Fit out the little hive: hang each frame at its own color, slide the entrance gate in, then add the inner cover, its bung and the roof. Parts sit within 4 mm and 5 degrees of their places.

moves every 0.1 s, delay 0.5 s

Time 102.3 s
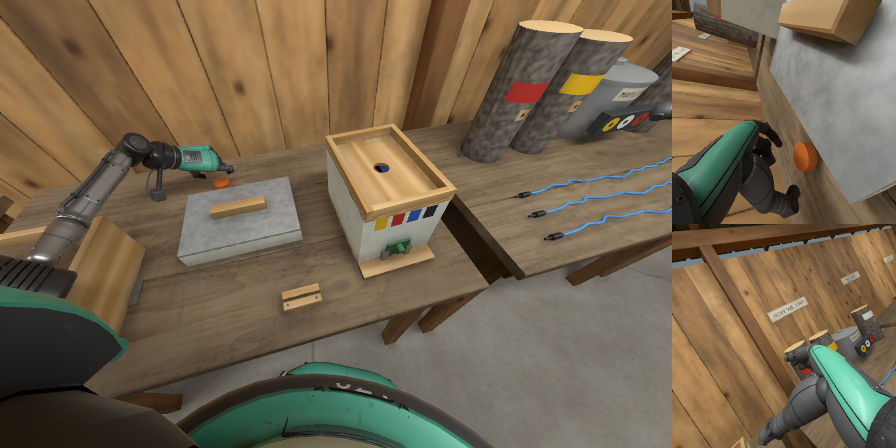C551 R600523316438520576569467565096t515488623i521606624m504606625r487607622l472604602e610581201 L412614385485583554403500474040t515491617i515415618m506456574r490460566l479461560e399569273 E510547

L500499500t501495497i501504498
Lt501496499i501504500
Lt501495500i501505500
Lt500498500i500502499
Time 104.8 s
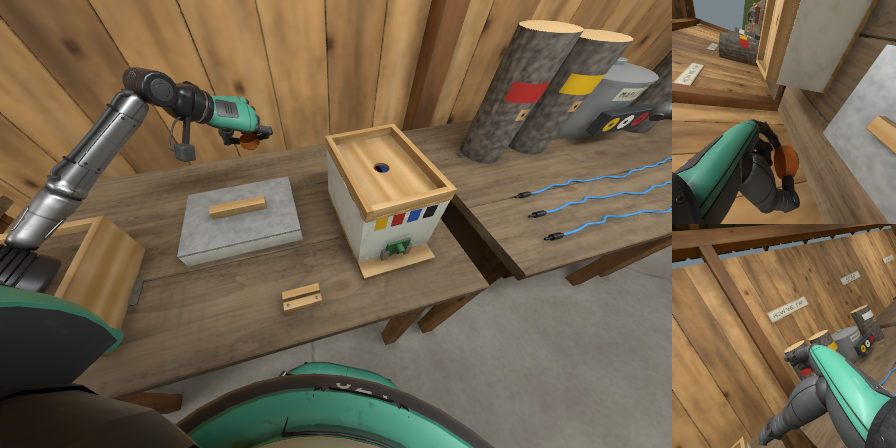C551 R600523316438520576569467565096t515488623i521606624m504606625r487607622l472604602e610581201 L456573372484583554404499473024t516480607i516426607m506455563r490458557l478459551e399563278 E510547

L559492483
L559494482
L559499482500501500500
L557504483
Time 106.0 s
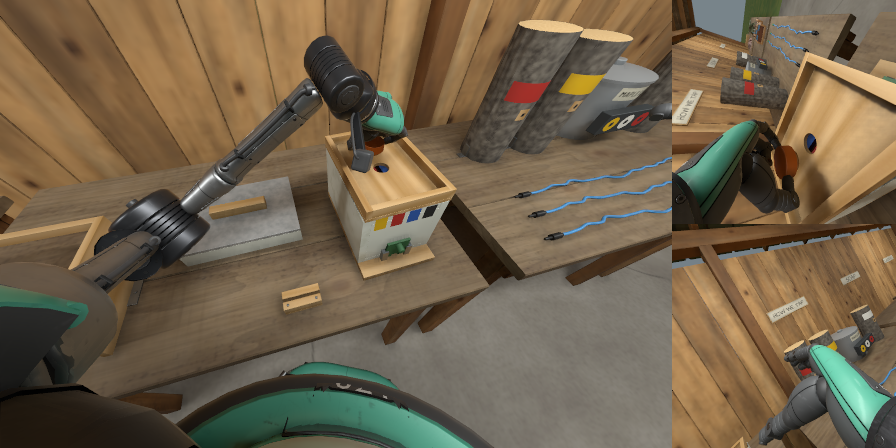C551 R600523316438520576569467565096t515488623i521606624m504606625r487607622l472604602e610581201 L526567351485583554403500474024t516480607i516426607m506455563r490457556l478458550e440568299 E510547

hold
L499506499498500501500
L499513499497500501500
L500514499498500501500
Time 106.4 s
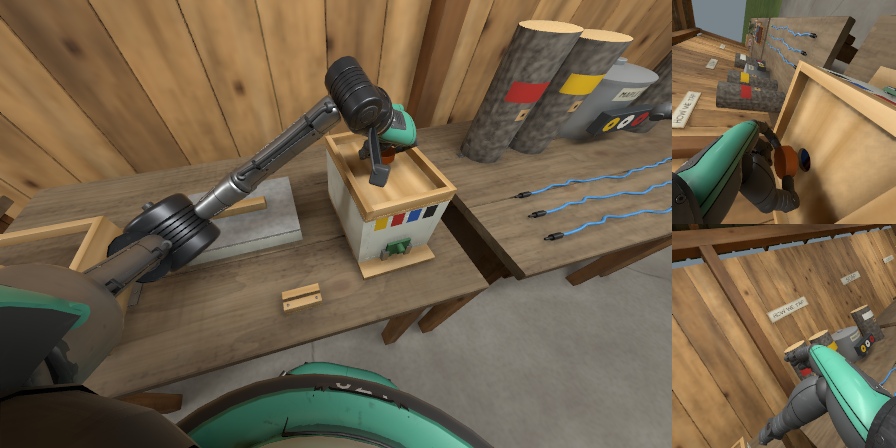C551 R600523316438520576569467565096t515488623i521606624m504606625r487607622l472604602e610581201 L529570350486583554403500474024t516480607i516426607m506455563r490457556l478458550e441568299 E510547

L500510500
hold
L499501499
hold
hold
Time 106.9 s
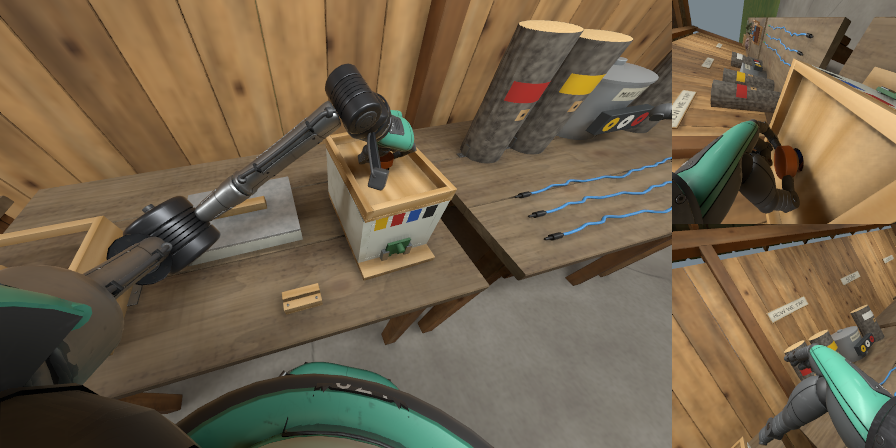C551 R600523316438520576569467565096t515488623i521606624m504606625r487607622l472604602e610581201 L529574350485584552403499474024t516480607i516426607m506455563r490457556l478458550e441569298 E510547

hold
L499501501
L499502502
L499504501
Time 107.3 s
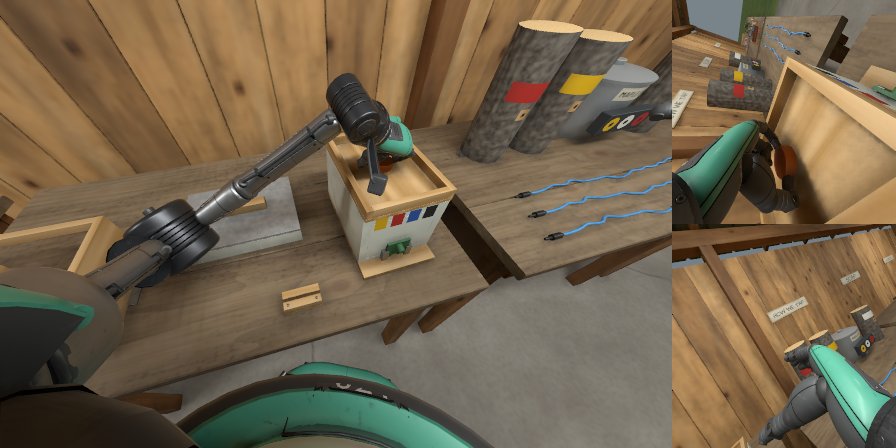C551 R600523316438520576569467565096t515488623i521606624m504606625r487607622l472604602e610581201 L529576350484584552403498474024t516480607i516426607m506455563r490457556l478458550e440570297 E510547

L499505500
L500506500
L500508500
hold
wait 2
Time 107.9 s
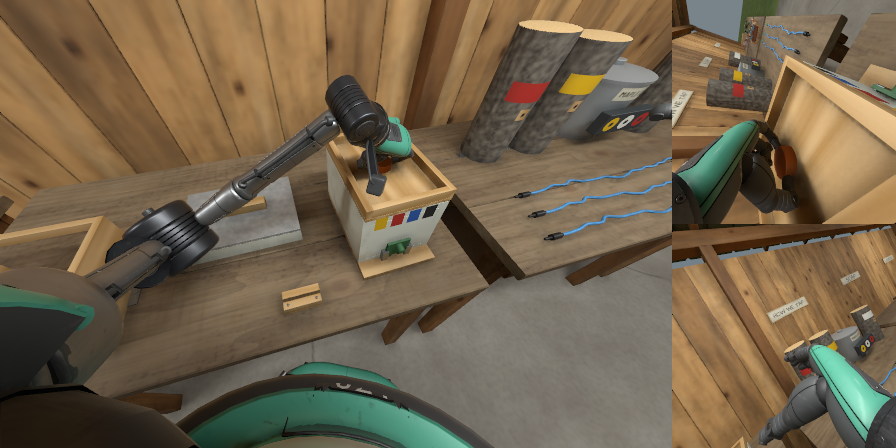C551 R600523316438520576569467565096t515488623i521606624m504606625r487607622l472604602e610581201 L529576350485584552403498474024t516480607i516426607m506455563r490457556l478458550e440571297 E510547

Lt503486495i502514496
hold
hold
L499501501
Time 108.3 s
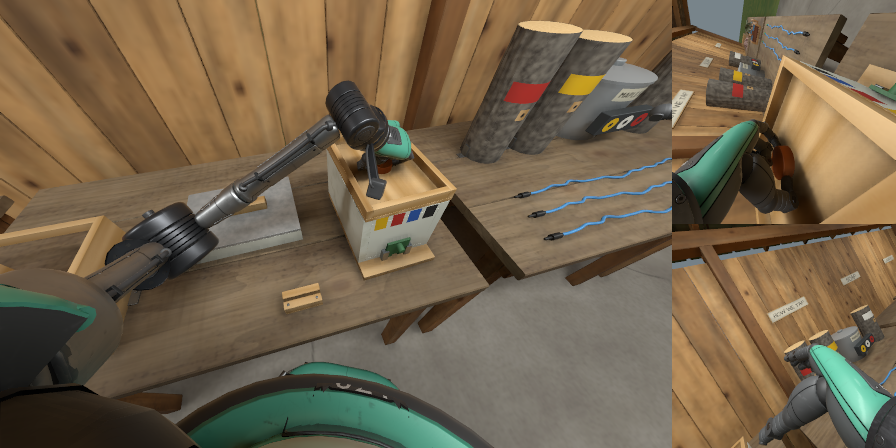C551 R600523316438520576569467565096t515488623i521606624m504606625r487607622l472604602e610581201 L529577350485584552403499474024t515480607i516426607m506455563r490457556l478458550e440571297 E510547

L499498502t502489497i502511498
L499497502t500497499i500504499
L500496501t499501500i500500499
L500496500t499502500i500499500
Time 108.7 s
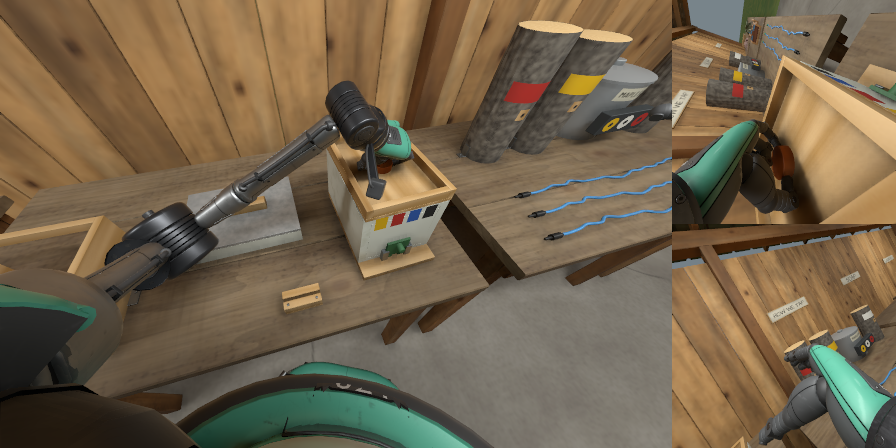C551 R600523316438520576569467565096t515488623i521606624m504606625r487607622l472604602e610581201 L529577350485584552403499474024t515480606i516425607m506455563r490457556l478458550e440571297 E510547

Lt498502500i500498500
L500498499t498502500i499498500
L500497500t499506503i499495505m500500502r500501501l500501501
L500493500i499496504m500501506r500500503l501503503
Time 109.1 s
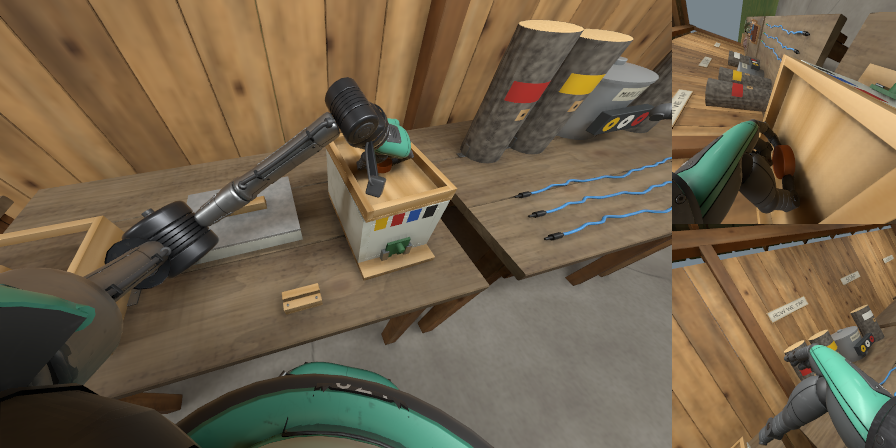C551 R600523316438520576569467565096t515488623i521606624m504606625r487607622l472604602e610581201 L528577350484584552403498474024t517480607i516425608m506455563r490457556l478458550e440571297 E510547

L500487500r500501504l500501504
L499480500500499500500m500500506r500502507l501502504
L498477500m500500506l501501505
L496481499500498500500r500500503
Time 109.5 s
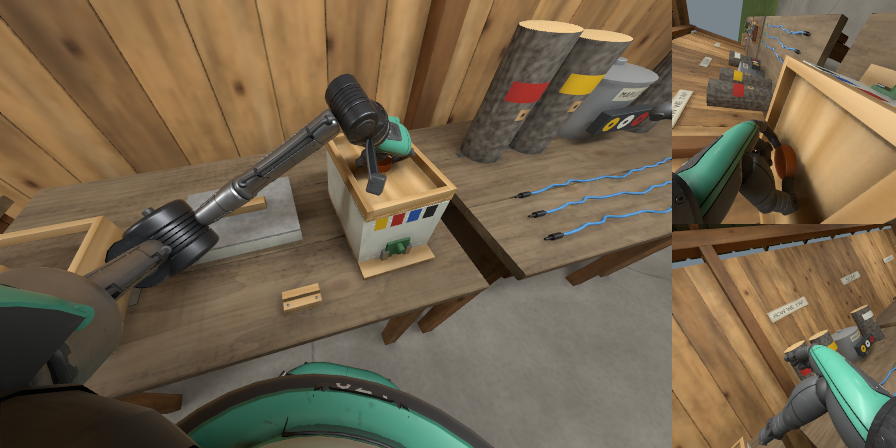C551 R600523316438520576569467565096t515488623i521606624m504606625r487607622l472604602e610581201 L528576350484584552403498474029t514483607i516422608m506455563r490457556l478458551e440570297 E510547

L495486499500497500500t500499501r500500502l500500503
L496493500m500500501r500500502
hold
Lr500501501
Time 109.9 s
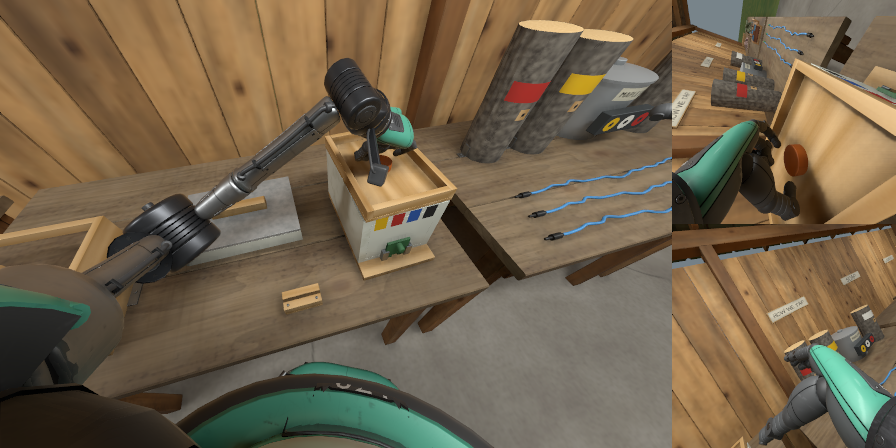C551 R600523316438520576569467565096t515488623i521606624m504606625r487607622l472604602e610581201 L528569351484584552404498473035t515488610i515419611m506456570r490459562l478461555e442567299 E510547

hold
hold
Lt501504503i500493502m500499505r500500501
Lt502518509i501480503m499488524r499498515l501501507
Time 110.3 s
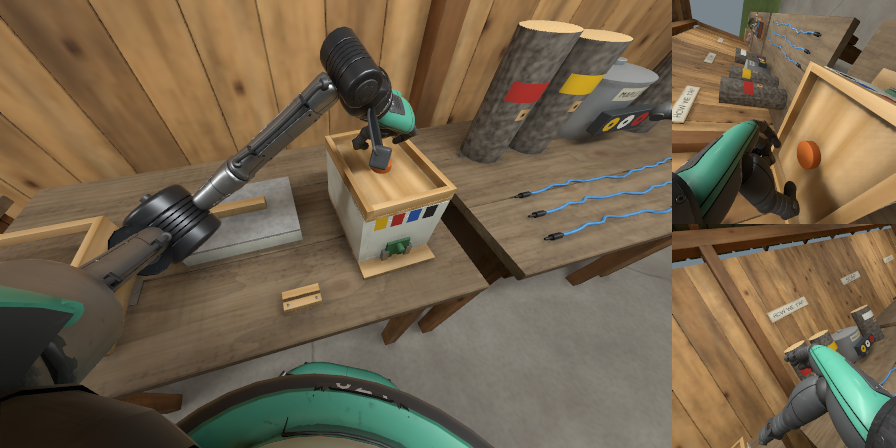C551 R600523316438520576569467565096t515488623i521606624m504606625r487607622l472604602e610581201 L527564350483584551404498471034t515487610i515419611m506456574r490459565l478461559e442566300 E510547

Lt501533506i504466500m498454540r497476541l499495528
Lt500541494i506461494m498423529r494435545l495461545
Lt497531487m499427507r497415521l488422523
Lt499517488i503487494r501436497l492421493
Lt500506494r503475492l499457482
Lt501501498r501490494l502489490
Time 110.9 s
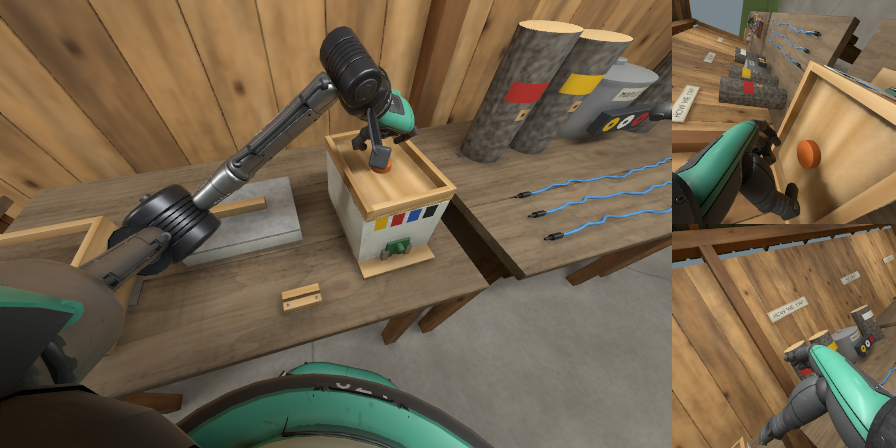C551 R600523316438520576569467565096t515488623i521606624m504606625r487607622l472604602e610581201 L526565350483584551404498471055t516498618i515405615m505451591r490460576l479462564e442566300 E510547

L499499500500499500500t500497503i500502503m500502503r500500502l503503503
L494496500500497500500t500491507i500508507m500509507r500507506l503508508
L487493499500495500500t500489510i500512510m500512510r500512509l502509508
L475494499500492500500t500490508i500513509m500512509r500512509l501511508
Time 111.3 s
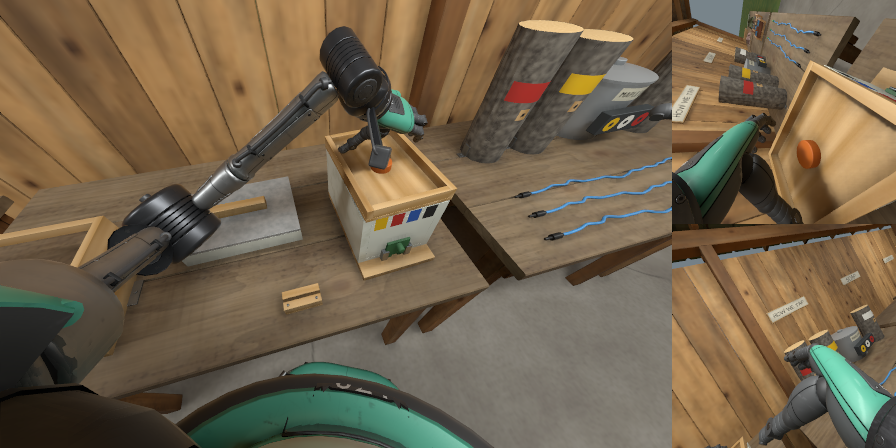C551 R600523316438520576569467565096t515488623i521606624m504606625r487607622l472604602e610581201 L526565350483584551404498471096t514535608i521372608m504373610r486379610l468390598e442566300 E510547

L465496498500488500500t500492505i500512508m500512508r500511508l500510508
L454501498500483500500i500512507m500513507r500512506l500510507
L447505498500480500500t500496502i500511506m500512505r500513504l500509505
L447507499499476499500t500495503i500512504m500512502r500512502l501507504
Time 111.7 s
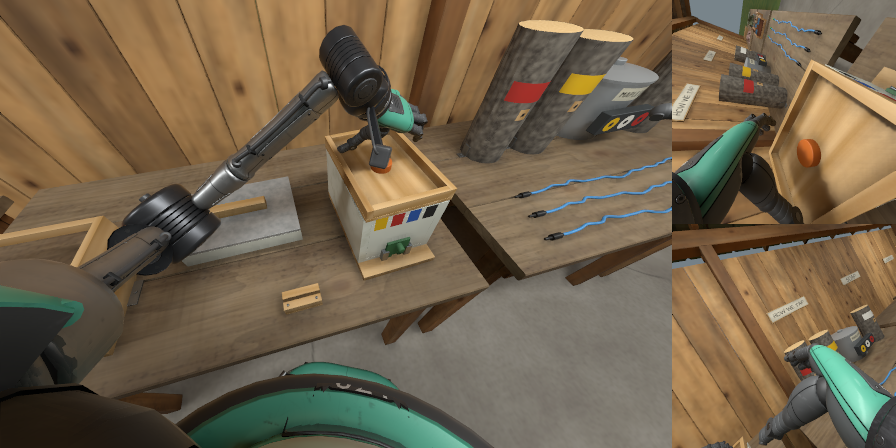C551 R600523316438520576569467565096t515488623i521606624m504606625r487607622l472604602e610581201 L525564350482584551405498469096t515533609i521373610m504373612r488375609l471383592e442565300 E510547

L452509499499472497500t500492505i500511502m500511501r500511500
L457510499499470497500t500492504i500509501m500512500r500511500
L461510500499470497500t500489503i500510500m500512500r500511500l500505502
L463510500499470496500t500488502i500511500m500512500r500512500l500509503
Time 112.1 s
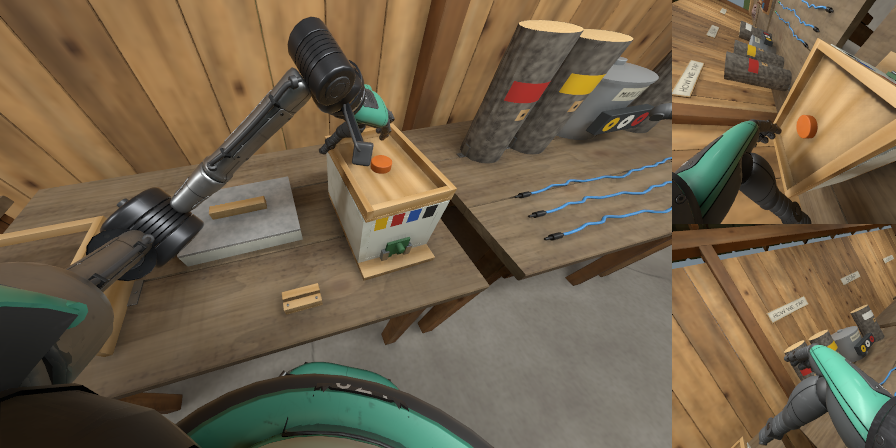C551 R600523316438520576569467565096t515488623i521606624m504606625r487607622l472604602e610581201 L511563350473584547412499452096t515521618i521389621m504389623r488390620l472396602e433566298 E510547

L462511500499470496500t500490501i500511500m500512500r500512500l500509503
L461512500499471496500t500489500i500511500m500511500r500506500l500509501
L460513501499471496500t500488500i500505500m500505500r500505500l500506500e483494493
L458516501499470495500t500489500i500505500m500503500r500503500l500504500e468477495
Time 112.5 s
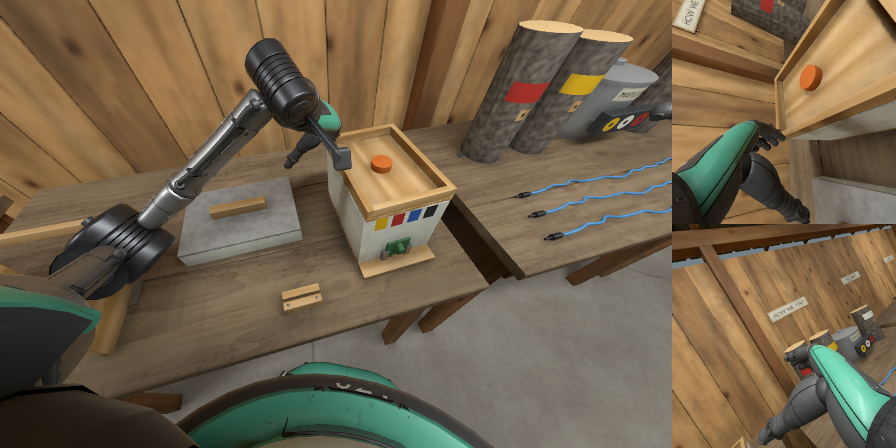C551 R600523316438520576569467565096t515488623i521606624m504606625r487607622l472604602e610581201 L487567349460586531442502419092t515512623i521405626m504407625r488407622l472403606e423570292 E510547

L454518500499471494500t500489500i500503500l500504500e462470493
L451523499499475494500t500498500m500502500e466483484
L453527499499479495500t500490499i500508499m500504499e472495478
L462529498499487496500t500497500i500501500m500501500
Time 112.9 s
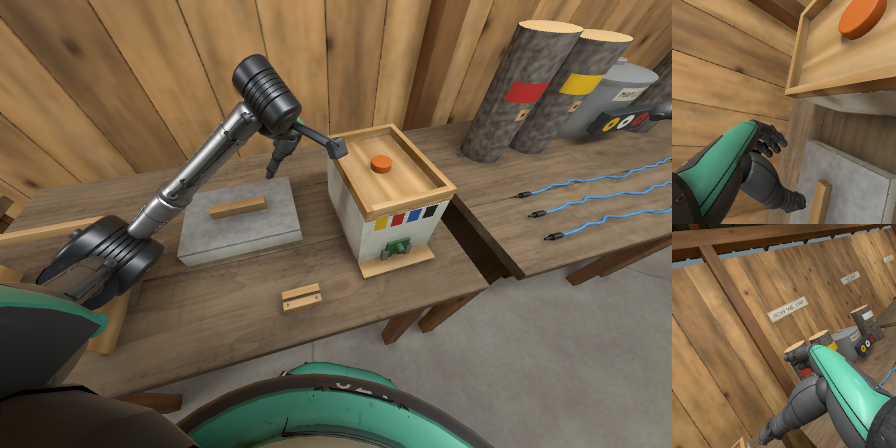C551 R600523316438520576569467565096t515488623i521606624m504606625r487607622l472604602e610581201 L472571348457589514477504403066t515500625i521418626m504420625r488419622l472414609e420571289 E510547

L473527498t500492500i500503500m500501500
L483521499500501499500t500501500i500497500m500498500
L491515500t500501500
L496508500500501500500
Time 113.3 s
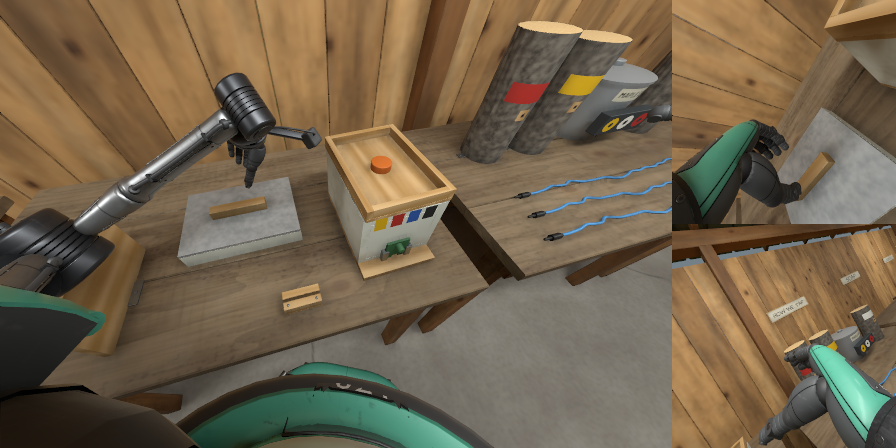C551 R600523316438520576569467565096t515488623i521606624m504606625r487607622l472604602e610581201 L451582348464593494522502403049t515487625i521423626m504423625r488422622l472420609e403563282 E510547

Li500499500
hold
hold
hold
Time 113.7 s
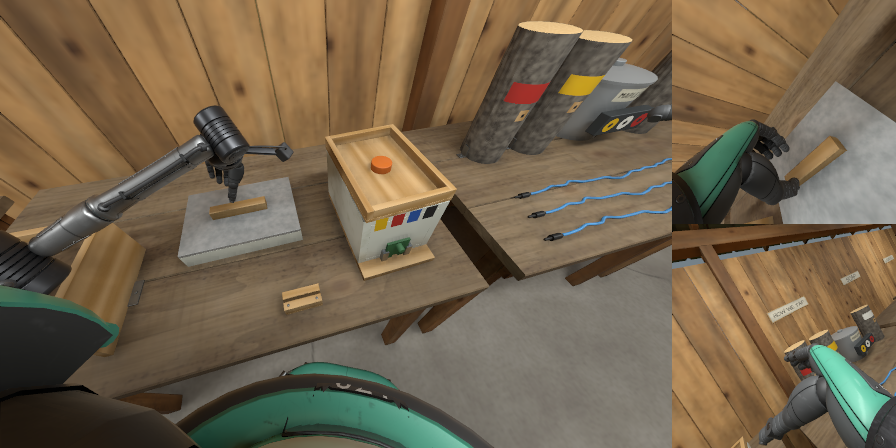C551 R600523316438520576569467565096t515488623i521606624m504606625r487607622l472604602e610581201 L440592347467594491529500404042t515482624i521425625m504424625r488422622l472420609e396562275 E510547

hold
L502506499
L503513499499501500500
L503519500
L502522500t500497500i500503500m500502500r500503500l500503500
L501520499t500495500i500505500m500504500r500505500l500505500
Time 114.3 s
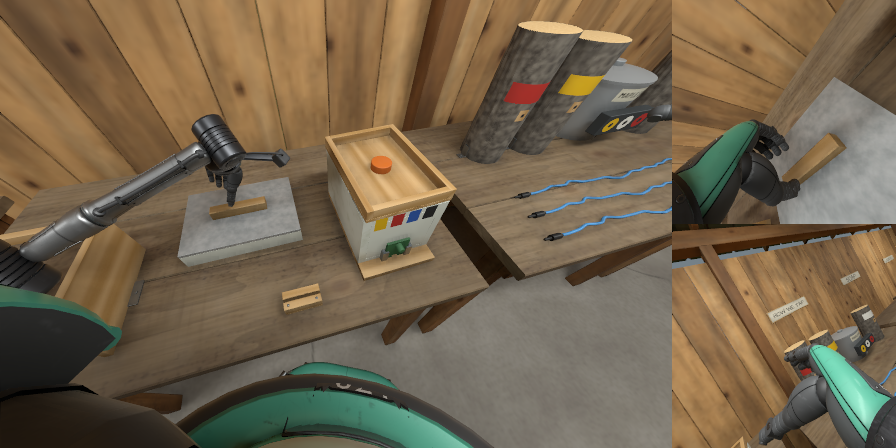C551 R600523316438520576569467565096t515488623i521606624m504606625r487607622l472604602e610581201 L439594347467594491528500404044t515483624i521424625m504423625r488422622l472420609e396562275 E510547

L500514499m500504500r500505500l500505500
L500507500t500496500i500505500m500504500r500505500l500505500
Lt500496500i500505500m500504500r500505500l500505500
Lt500496500i500505500m500504500r500505500l500505500
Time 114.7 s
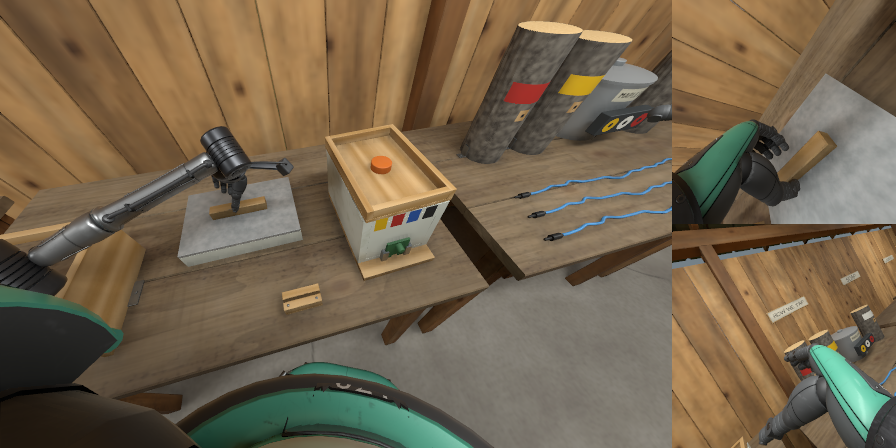C551 R600523316438520576569467565096t515488623i521606624m504606625r487607622l472604602e610581201 L441601347467594490528499404044t515483624i521424625m504424625r488423622l472421609e397565274 E510547

Lt500496500i500505500m500504500r500505500l500505500
Lt500496500i500499500m500504500r500505500l500505500
Lt500496500i500499500m500504501r500505500l500505500
Lt500495500m500499500r500500499l500505500
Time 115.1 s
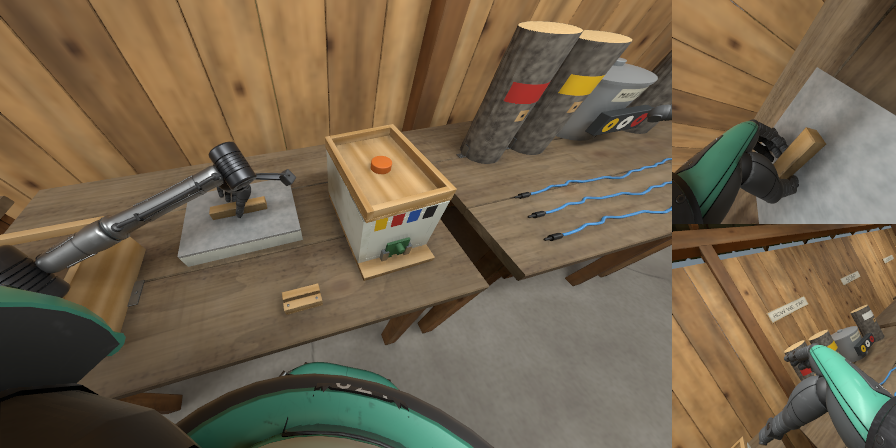C551 R600523316438520576569467565096t515488623i521606624m504606625r487607622l472604602e610581201 L441605347467594490527499404032t515477624i521431625m504429625r488430622l472428609e397566273 E510547

Lt500495500m500499500r500499499l500505500
Lt500496499i500503499m500503499r500502499l501501500
Lt501487496i500508498m500507498r500502500
Lt502479492i499513496m500510497r500503499
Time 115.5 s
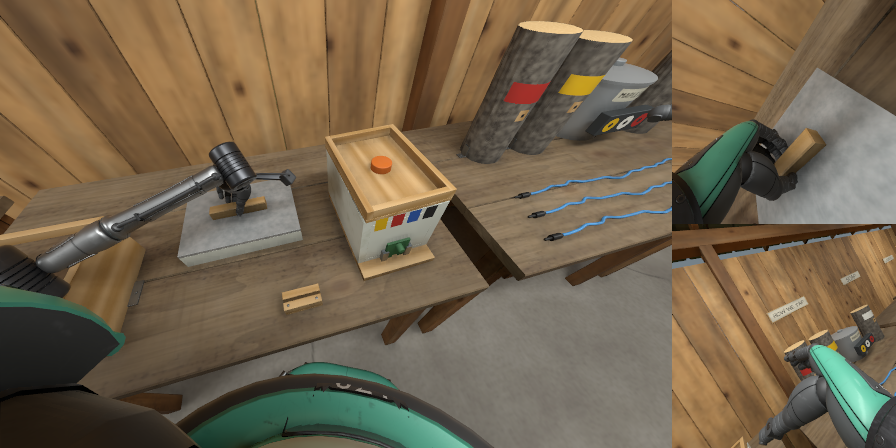C551 R600523316438520576569467565096t515488623i521606624m504606625r487607622l472604602e610581201 L441605347467594490527500404025t515472624i521432626m504433625r488434622l472434609e397566273 E510547

Lt502477491i499513496r500504499l500499500
Lt502477491m500509497l499500500
Li500513497
Ll500501500
hold
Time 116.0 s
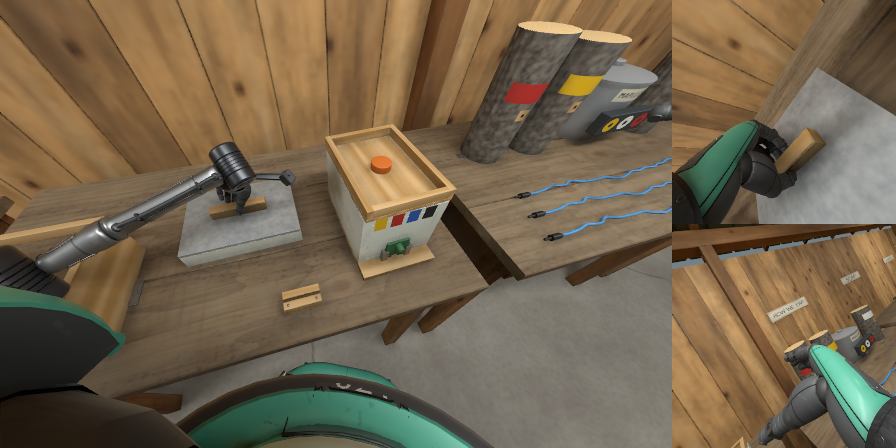C551 R600523316438520576569467565096t515488623i521606624m504606625r487607622l472604602e610581201 L441605347467594490527499404020t515469624i521433625m503433625r487434621l472437609e397566273 E510547

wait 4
L500499499
hold
hold
hold
L500491500500501500500
L501483500501503500500
L503472500501507500500
L505463499500512500500
L506457498500516500500t498478492i499515495m501509497r500501500
L508455498500519500500
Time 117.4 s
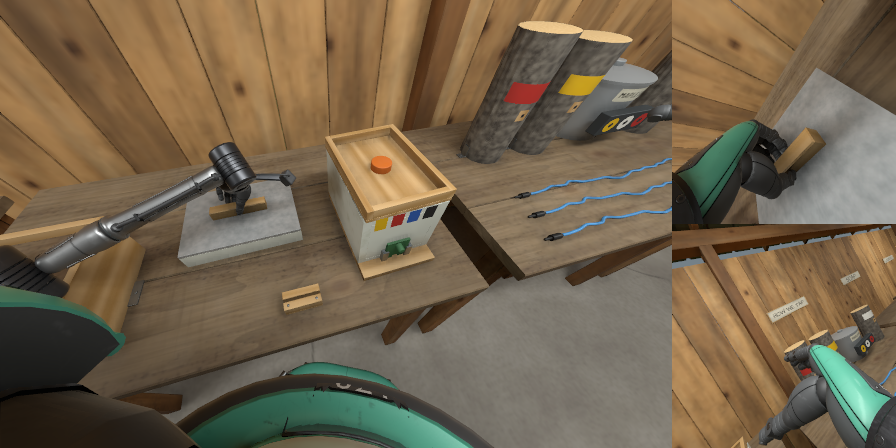C551 R600523316438520576569467565096t515488623i521606624m504606625r487607622l472604602e610581201 L441605346467594490527499404020t516469624i521434625m503434625r487435621l472438609e396565273 E510547

L509454499501521501500e489479499
L510455499501521501500
L512457498500521500500
L514459498499521500500
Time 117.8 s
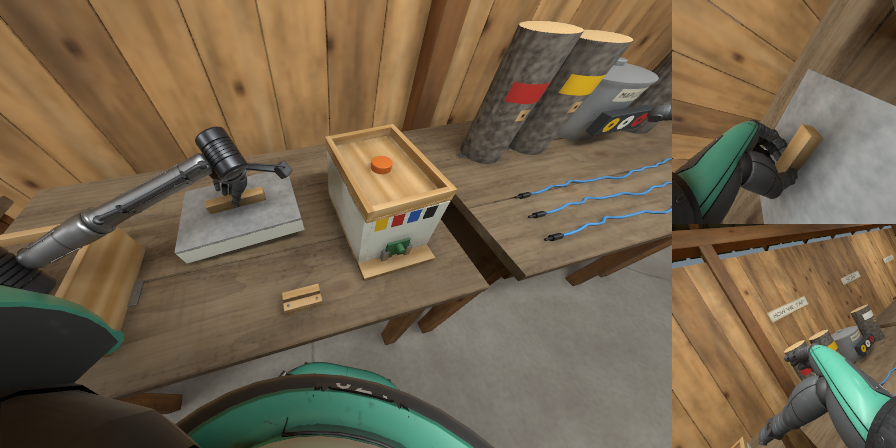C551 R600523316438520576569467565096t515488623i521606624m504606625r487607622l472604602e610581201 L442595346466594494517500401020t518469624i521433626m503434625r487438621l472438609e395562273 E510547

L516460499500521501500
L519462499500520501500
L522464498500520500500
L525465498500521500500
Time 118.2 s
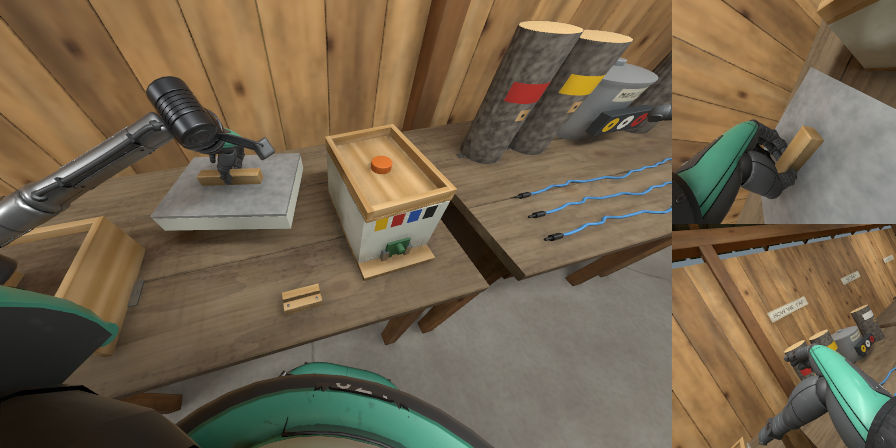C551 R600523316438520576569467565096t515488623i521606624m504606625r487607622l472604602e610581201 L446575346465593506483500402020t516469624i521434625m504434626r487438621l472438609e390552273 E510547

L528466499500521500500
L532468499500521500500
L537470499500521501500
L541472499500520501500t498477492i500513496r500502500
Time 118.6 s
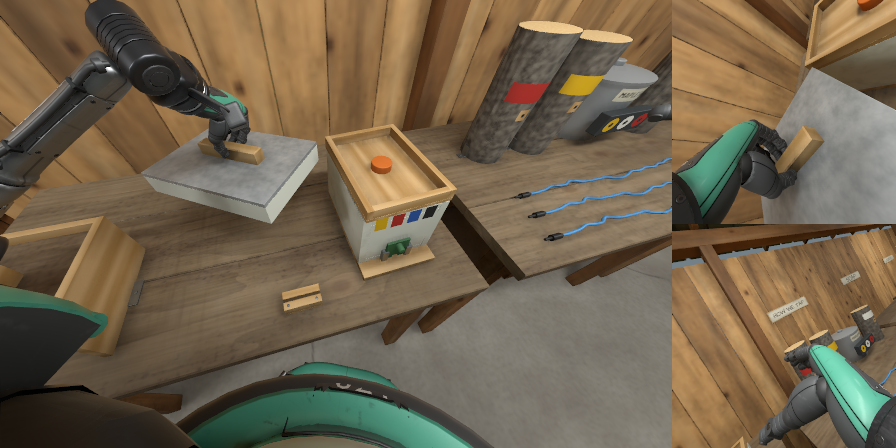C551 R600523316438520576569467565096t515488623i521606624m504606625r487607622l472604602e610581201 L453559346467593516453499412020t516469624i521434625m504434626r487438621l472438609e393550278 E510547

L547476499500520501500
L552479499501520500500
L556484499500518500500
L558489499500516500500
